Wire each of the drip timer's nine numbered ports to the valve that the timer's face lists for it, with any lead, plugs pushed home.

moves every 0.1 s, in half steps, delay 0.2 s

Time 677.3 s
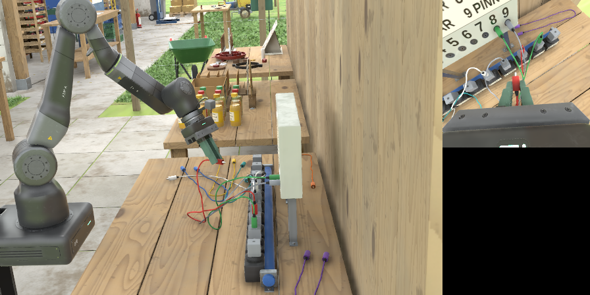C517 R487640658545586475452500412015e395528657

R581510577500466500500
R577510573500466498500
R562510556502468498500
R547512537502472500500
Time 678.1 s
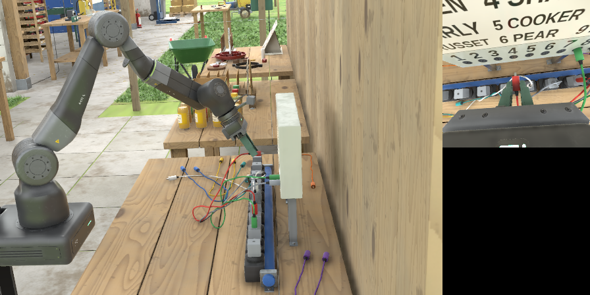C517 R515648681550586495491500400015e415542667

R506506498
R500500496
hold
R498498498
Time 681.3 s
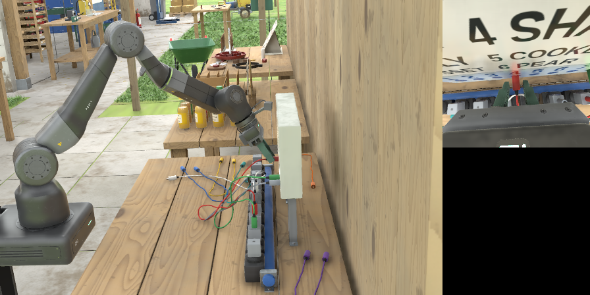C517 R526650680551586496493500400028e422548668

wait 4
R490484497
R480470497
R466448498
R456434497498498502500
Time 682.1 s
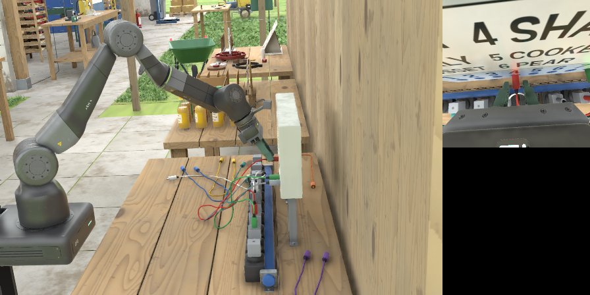C517 R524648680551586496493500400028e419545667

R451450481496496504500
R449476461495494508500
R442494436493492513500
R428498417491488515500
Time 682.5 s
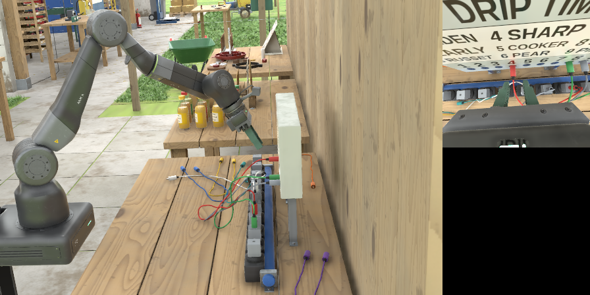C517 R514638676548588496496497400028e410537663

R417500405491486515500
R417502403493484515500
R427502403495482516500
R445500401495482516500
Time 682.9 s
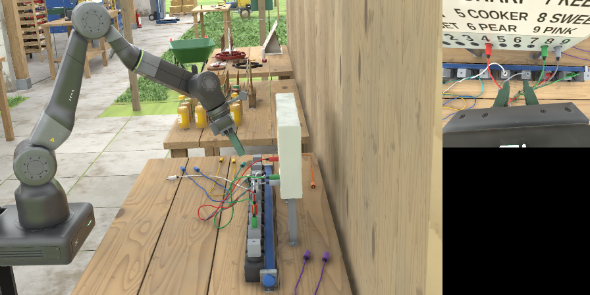C517 R498638657539592495507491401028e400530654

R479498397497482516500
R509496393499480514500
R533496390503478514500
R545494389503476512500
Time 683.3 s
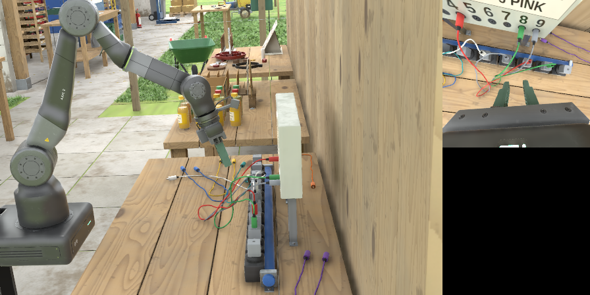C517 R492638635529596498522491403028e400529644

R549494390505476510500
R549494392507474508505
R549494390509472507500
R549492390508472505500
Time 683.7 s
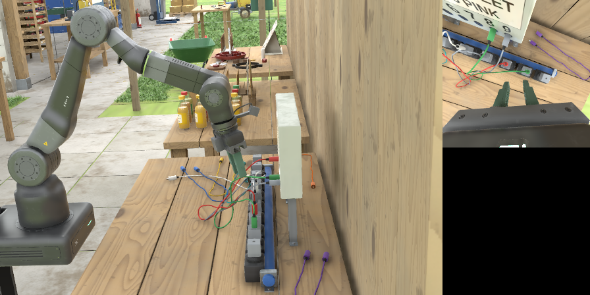C517 R503637611521598507541498409028e412536632

R549492392510472501500
R547494397512472499500
R548504413512470499500
R550518438512470497500
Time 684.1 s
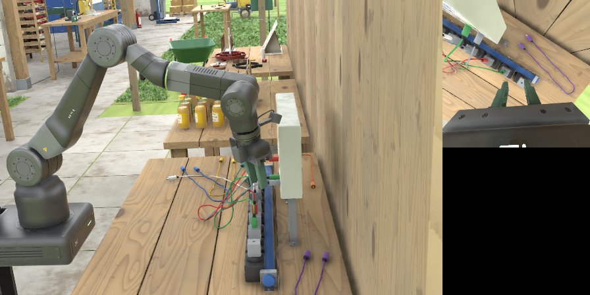C517 R514636587515597519559507420033e426550617

R551540483514468493500
R552560523515468491500
R552574555515468489500
R551582569515468487500
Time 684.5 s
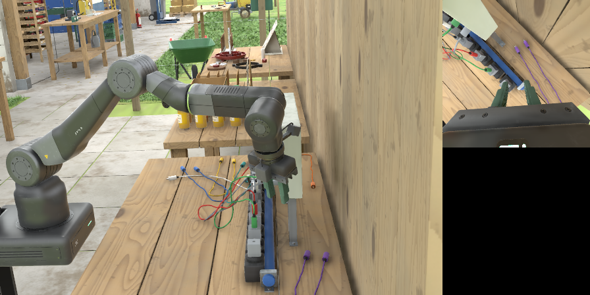C517 R525644581512594533577512437033e439568608

R551584573515468483500
R549580569515470481500
R538566558515470481500
R527554542513474481500
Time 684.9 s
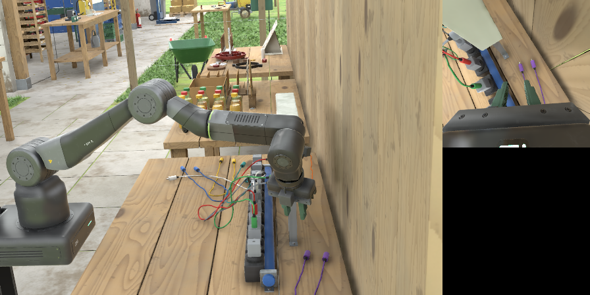C517 R537663596513588546591508459033e448585609

R516552525511482485500
R505554512507488489500
R500546504
R498530502500498498500
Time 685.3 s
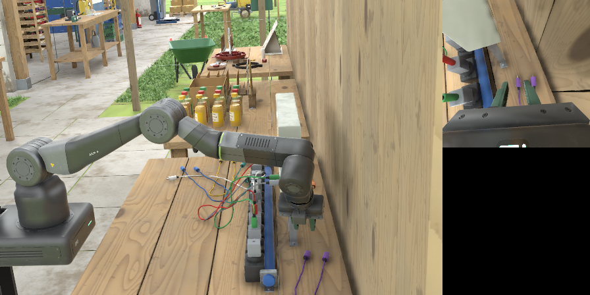C517 R541675602514582555597501474033e453596609

R498514502
hold
hold
hold
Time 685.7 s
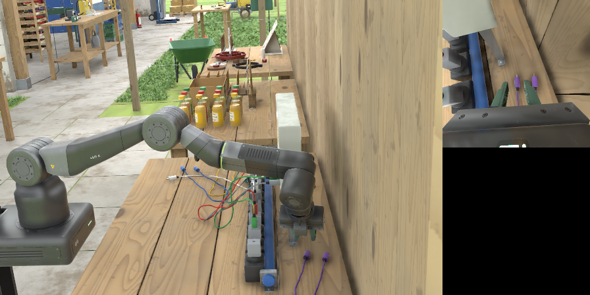C517 R541680602514582556597500475033e453599609

R498498500
R498500500
R498506504500502500500
R499516508
R503534514500504500500
R505548518500506500500
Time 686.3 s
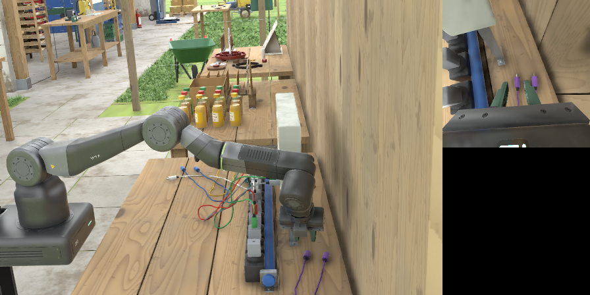C517 R541682603514582556597500474033e454599609

R503548516
R501538510500504498500
R498530504
R498522502
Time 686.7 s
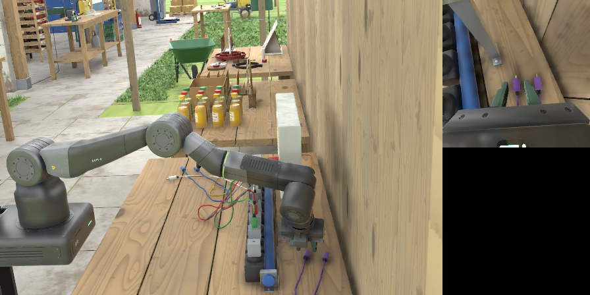C517 R542692606517582555596500471033e455604610

R498516502
R498508502
hold
hold
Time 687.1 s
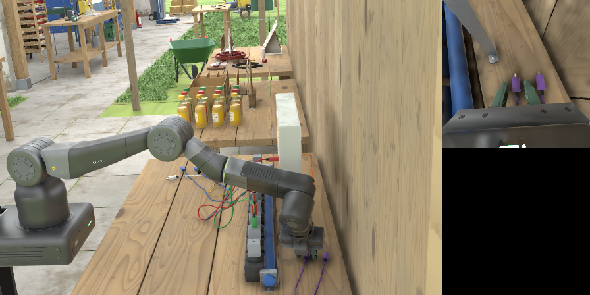C517 R542696606517582555596500471033e455606610

R498498500500500500467
hold
hold
hold
hold
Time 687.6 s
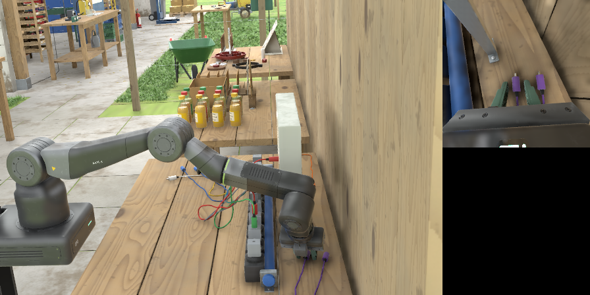C517 R542696606517582555596500471033e456607610

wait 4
R498498502
R498498504
hold
hold
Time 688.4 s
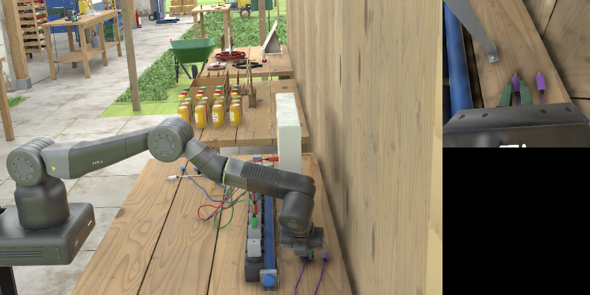C517 R542696606517582555596500471014e456607610

hold
R498490502
R498476502
R498450502
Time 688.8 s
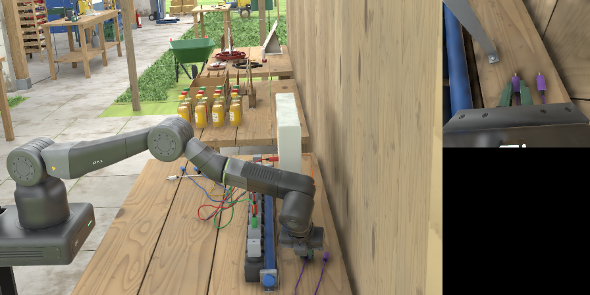C517 R542696606517582555596500471014e455606610

R498428500
R498410498502508504500
R498406496507516508500
R501408490513532513500
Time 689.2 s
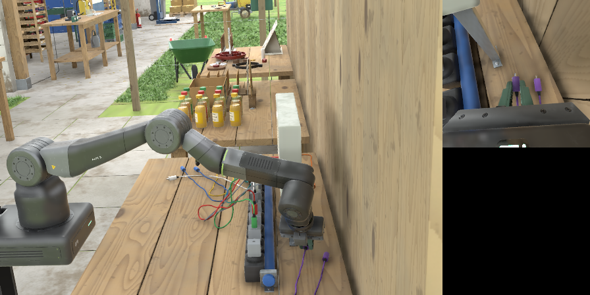C517 R542684606517582555595500470014e453597610

R503414482517546521500
R502414472522556525500
R502408466526560526500
R501404462528562528500
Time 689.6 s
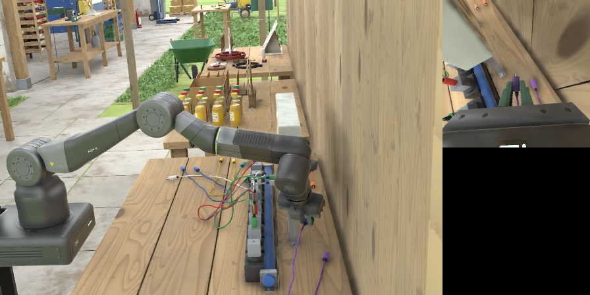C517 R543665603523578558582516446014e449586608

R503404462528562530500
R504404464530562530500
R503404462532560530500
R501404462534560530500
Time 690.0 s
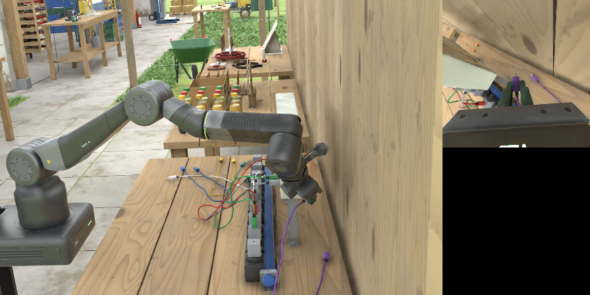C517 R544644594535572560544544422014e443577603

R497410462534560530500
R483416463536560530500
R467428464538560529500
R444444466538560531500
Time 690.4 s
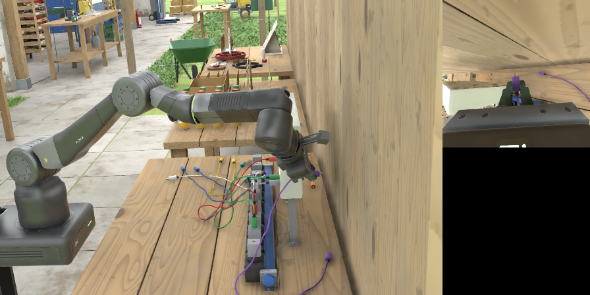C517 R544624586546566559495568427014e436569600

R426456469540560531500
R418468472540558529500
R420480475542556529500
R431506491544556529500
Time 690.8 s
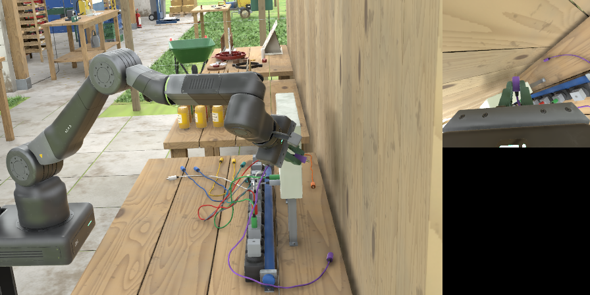C517 R531613578558561554452579463014e421552600

R444534506544558529500
R457560519544558529500
R466578526546556527500
R470586530548556527500
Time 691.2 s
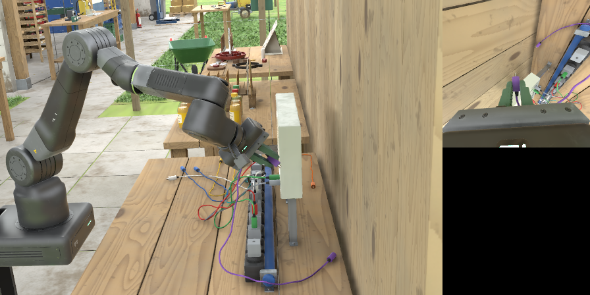C517 R518617576567557546430570516014e411542603

R470586530548558525500
R468584530548558523500
R470580530548558523500
R476568524548554521500
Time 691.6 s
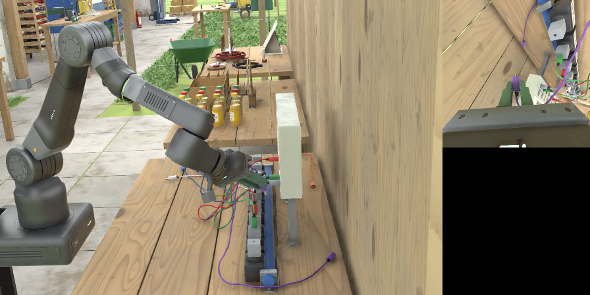C517 R511636582575556536437541566014e410541605

R481556517543548517500
R489556509531534512500
R494556504519522507500
R498546502508510503500
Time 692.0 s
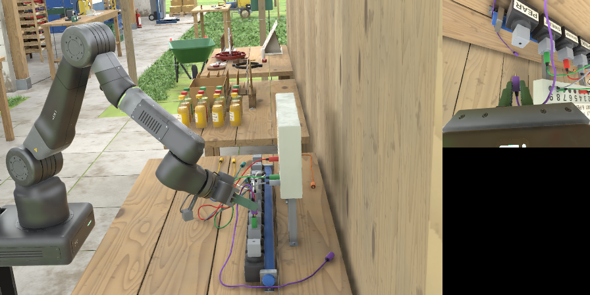C517 R507651586578557525466506594014e413543604

R496530502
R496514502
R498504502
R498500502500500500500
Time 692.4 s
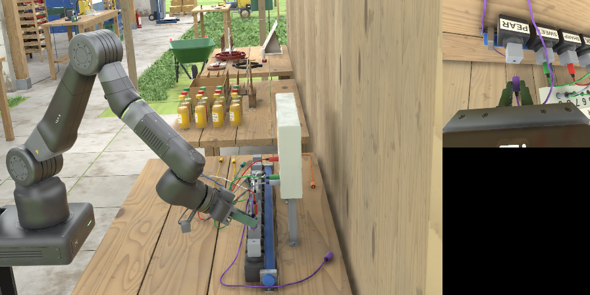C517 R506660586579557523472500596014e417547602

R498498502
hold
R498502502
R498508502
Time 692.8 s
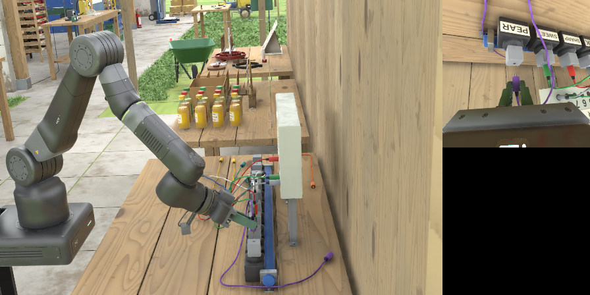C517 R506660586579557523472500596014e417547602

R498514502
R498518502
R498520502
R498520500
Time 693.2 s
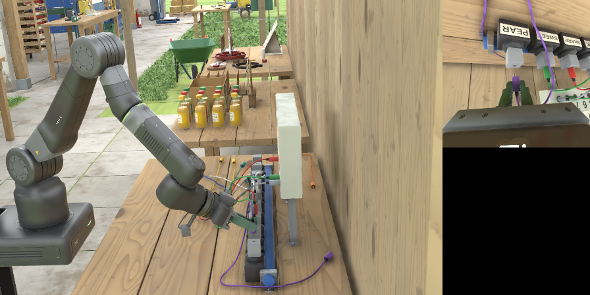C517 R506663587579557523472500596014e418549601

R498518500
R498516502
R496520502
R498524502
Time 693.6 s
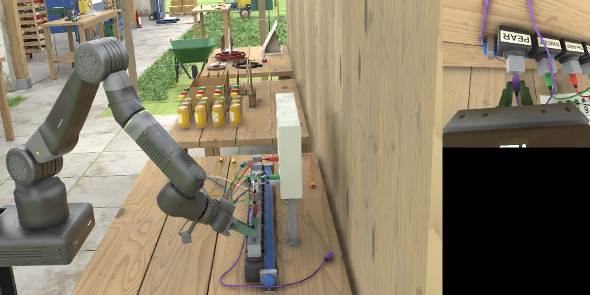C517 R506667586579557523472500596014e420552599

R498526502
R498524502
hold
hold
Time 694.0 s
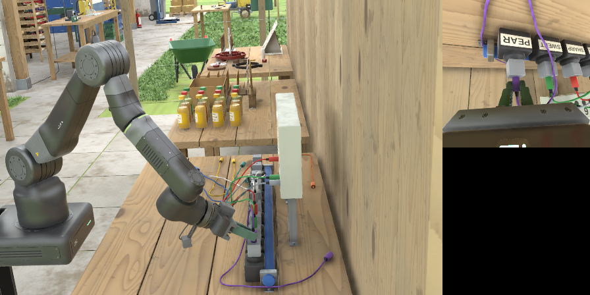C517 R506668586580555523472500596014e421553597

R498508502
R498498502
R498496502
hold
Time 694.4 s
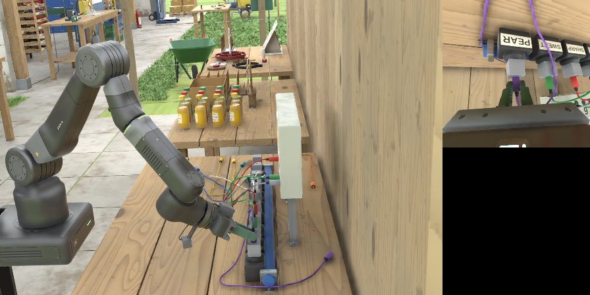C517 R506668586580556523472500596014e421553598

hold
R498496502500500500514
hold
hold
hold
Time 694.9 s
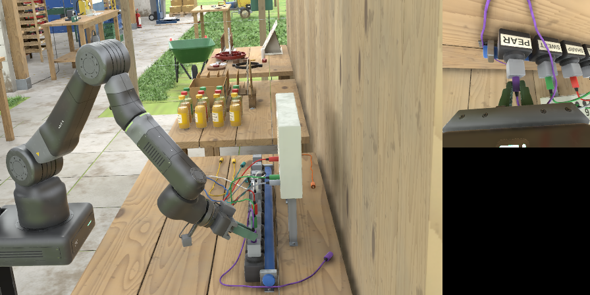C517 R506668586579557523472500596014e421552599

hold
hold
hold
hold
hold
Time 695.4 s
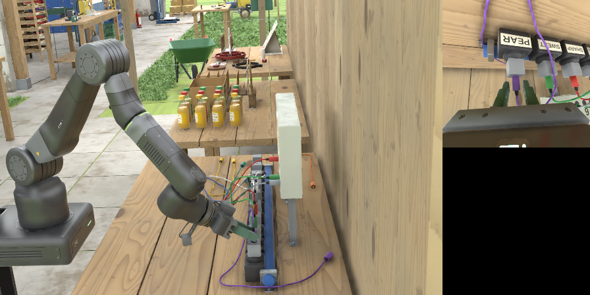C517 R506668586579557523472500596028e420552599

R486490499
R472480496
R453464489498498500500
R445452486494494498500
R464448496483482493500
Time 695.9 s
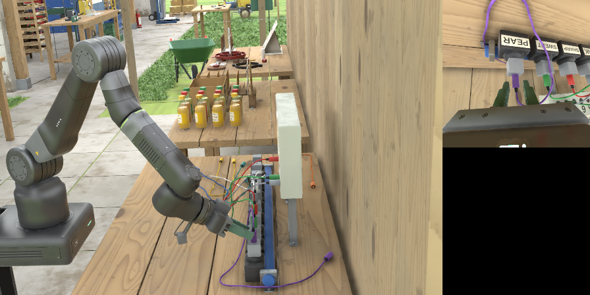C517 R501664585578557523472500596028e416548599

R495452510473470490500
R524444522463456486500
R538432531455446483500
R545424537450442479500
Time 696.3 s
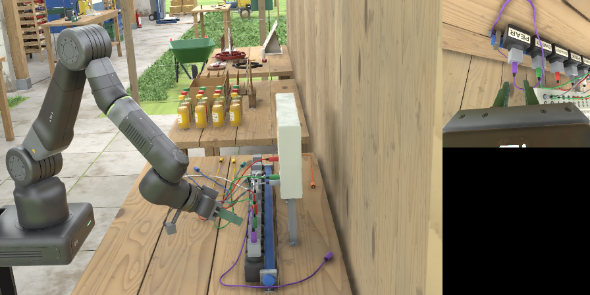C517 R499653586577557529452520586028e410542602

R547420539450442477500
R546420535452442477500
R544424529452442477500
R541438509452442475500
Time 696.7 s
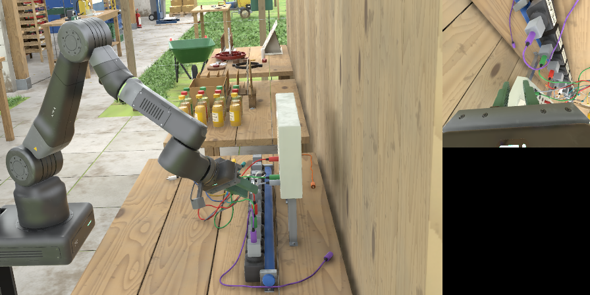C517 R509636594571558541429555544028e409539609

R539454485452442475500
R535474452454442475500
R531490430456442475540
R529504424456442475540
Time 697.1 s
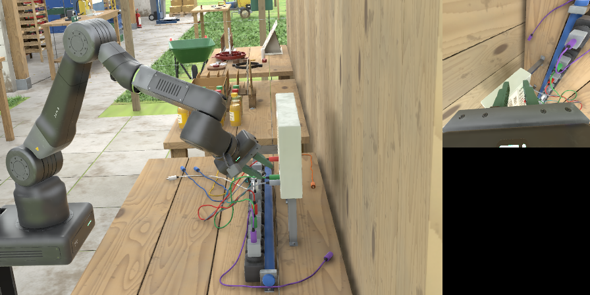C517 R518626590561562548434574488028e414543608

R530514436456442475540
R532530470458440475540
R536546504458440475530
R540560531460442475500
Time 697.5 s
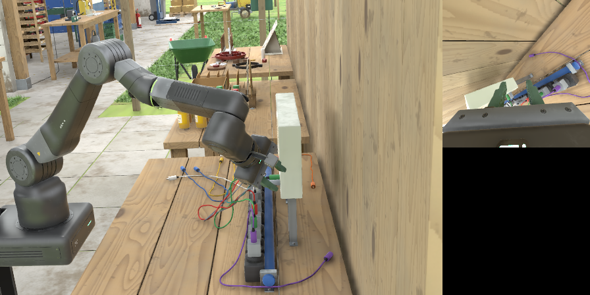C517 R525629577550569553465572440062e425556599

R539568547460442475500
R540572553460440475500
R542572553462440476500
R542572551464440478500
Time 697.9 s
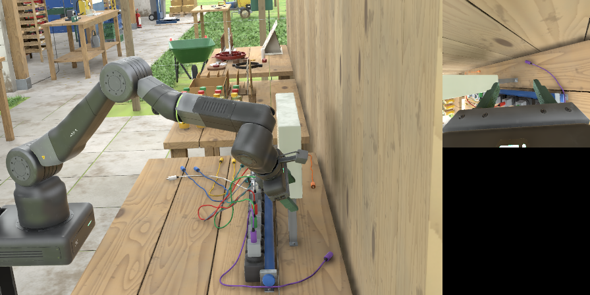C517 R534644585540576551510552415071e436567603

R542572551464440478500
R539570549464440478500
R537566548465442480500
R529554538469444482500
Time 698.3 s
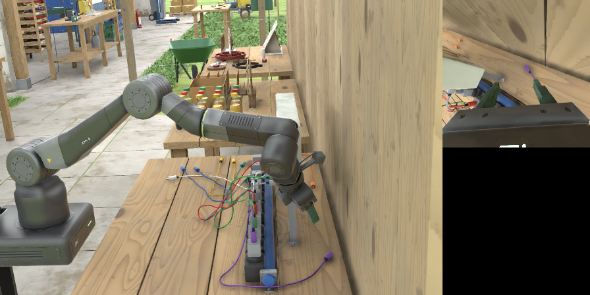C517 R544660596530583546556524420071e446580609

R520546527473450486500
R511548513481466489500
R505554508488478495500
R498546502494490496500
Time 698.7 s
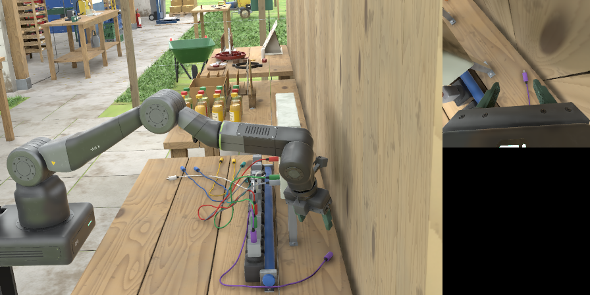C517 R549672602524589539582503443071e453591615

R498530500498498498500
R498512500
hold
hold
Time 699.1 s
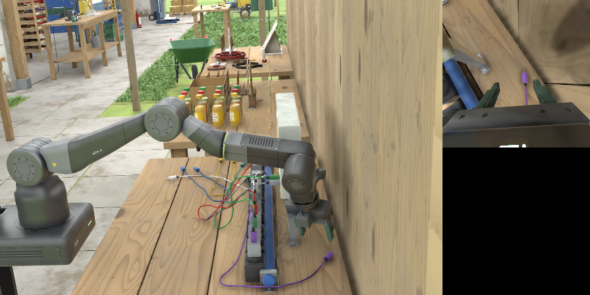C517 R549680602523590537585500447071e454595615

hold
R498506502
R500516506
R505534512
R509548517
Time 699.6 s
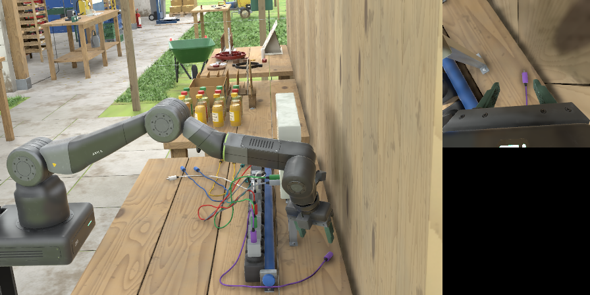C517 R549682603523590537585500447071e454596615

R507548516
R503540510
R500530504
R500524502
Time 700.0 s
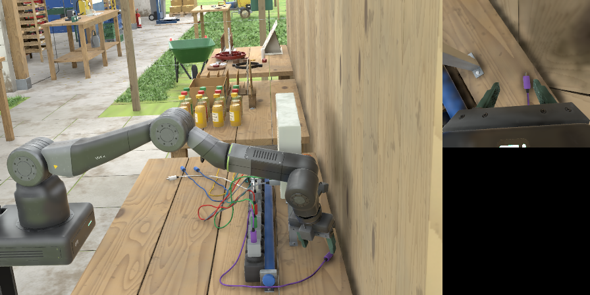C517 R551692605523590537585500447071e457604617

R498514500
R498508500
R498502500
hold
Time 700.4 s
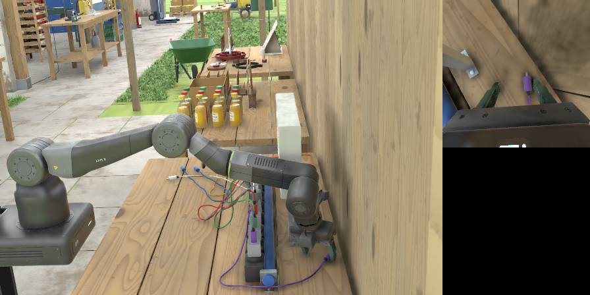C517 R551696606523590537585500447071e457607616

R496498502500500500460
R498498502500500500460
R498498500500500500460
hold
